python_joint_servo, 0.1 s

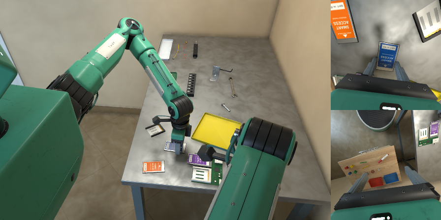R joints 107 13 -88 85 -74 97 -107, 577 29 308, 0 0 -100, 0 100 0, 110. L joints -47 97 20 127 77 -65 45, 380 427 12, 0 -1 -100, -1 100 -1, 53. Torso joints 617. Camera 484 -271 828, -17 73 -66, 98 22 -1
right.servo_j([1.860, 0.220, -1.543, 1.475, -1.298, 1.686, -1.866])
right.gripper.move(0.110)
left.servo_j([-0.821, 1.691, 0.345, 2.219, 1.340, -1.132, 0.778])
left.gripper.move(0.053)
torso.move(0.617)

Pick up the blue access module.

right.servo_j([1.832, 0.191, -1.540, 1.429, -1.237, 1.703, -1.794])
right.gripper.move(0.104)
left.servo_j([-0.743, 1.624, 0.359, 2.242, 1.367, -1.229, 0.787])
left.gripper.move(0.043)
